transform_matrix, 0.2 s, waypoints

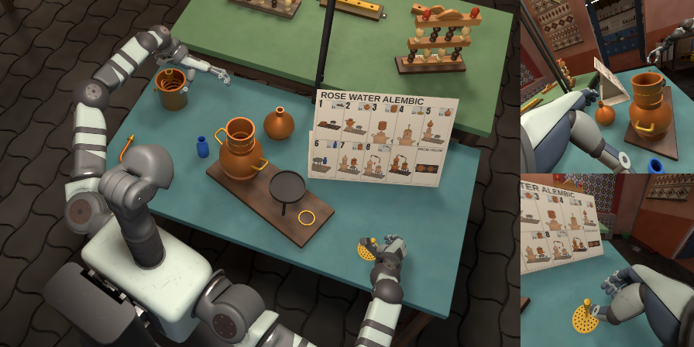R 497 -387 121, 31 53 -79, 87 -50 0, 30, tips 13 18 104, 17 60 105, 3 61 105, -10 61 102. L 572 263 237, -34 -46 -82, -67 73 -13, 81, tips 13 31 89, 18 -110 90, 3 -110 91, -11 -111 88. Base. Camera -186 -435 1427, 44 29 -85, 57 -82 1
right matrix: 0.396 0.866 0.307 0.497 0.681 -0.501 0.534 -0.387 0.616 -0.002 -0.787 0.121; gripper: 0.030; thumb: 0.013 0.018 0.104; index: 0.017 0.060 0.105; middle: 0.003 0.061 0.105; ring: -0.010 0.061 0.102
left matrix: -0.663 -0.668 -0.340 0.572 -0.502 0.732 -0.460 0.263 0.556 -0.134 -0.820 0.237; gripper: 0.081; thumb: 0.013 0.031 0.089; index: 0.018 -0.110 0.090; middle: 0.003 -0.110 0.091; ring: -0.011 -0.111 0.088
base: 0.000 0.000 0.000

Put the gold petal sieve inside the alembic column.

right matrix: 0.396 0.865 0.308 0.497 0.682 -0.502 0.532 -0.392 0.615 -0.001 -0.789 0.116; thumb: 0.013 0.017 0.104; middle: 0.004 0.061 0.105; ring: -0.010 0.061 0.103
left matrix: -0.659 -0.668 -0.345 0.572 -0.507 0.734 -0.451 0.263 0.555 -0.122 -0.823 0.237; gripper: 0.080; thumb: 0.012 0.031 0.089; index: 0.018 -0.111 0.090; middle: 0.003 -0.111 0.091; ring: -0.010 -0.110 0.088
